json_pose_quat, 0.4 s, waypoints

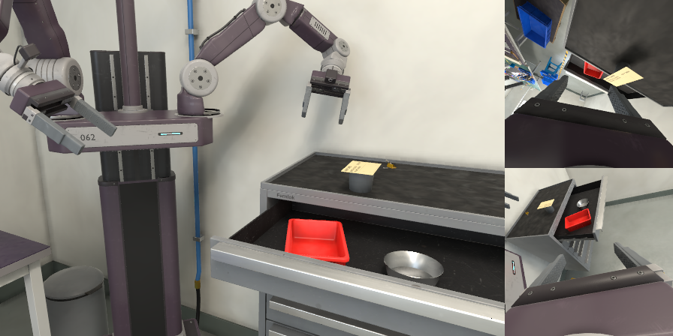R 371 -80 275, 30 74 -61, 88 -46 -12, 110. L 238 503 287, 58 -45 -68, 48 86 -16, 92. Camera 1178 -6 403, -92 30 -25, 31 95 0
{"right": {"position": [0.371, -0.080, 0.275], "rotation": [0.275, -0.780, -0.443, -0.345], "gripper": 0.110}, "left": {"position": [0.238, 0.503, 0.287], "rotation": [0.363, 0.200, 0.894, -0.170], "gripper": 0.092}}

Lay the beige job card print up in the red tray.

{"right": {"position": [0.371, -0.080, 0.274]}, "left": {"position": [0.365, 0.564, 0.227], "rotation": [0.238, 0.365, 0.895, -0.098]}}
